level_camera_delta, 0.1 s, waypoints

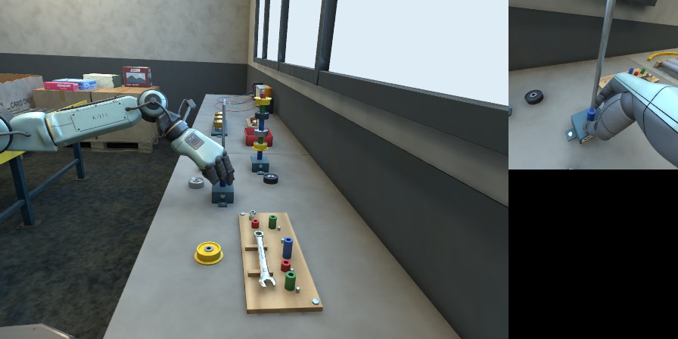R -75 332 811, 31 88 35, 76 0 -65, 16, tips 19 31 149, 20 81 150, 8 52 83, -13 49 75. Camera 394, 2 35 94, 100 -5 0

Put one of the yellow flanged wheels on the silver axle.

R495492494500500501504t500497500i500503500m500500503r500500504
